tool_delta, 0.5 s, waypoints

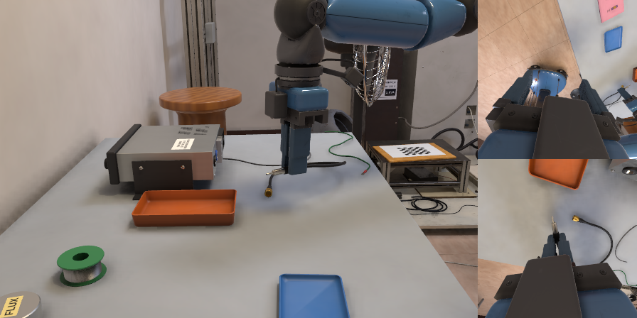R 77 244 675, -4 100 -2, -41 0 91, 10. L 304 37 354, 0 100 0, -81 0 59, 94. Camera 311, -1 33 95, 100 3 0

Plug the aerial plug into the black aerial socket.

R516569503498500549490
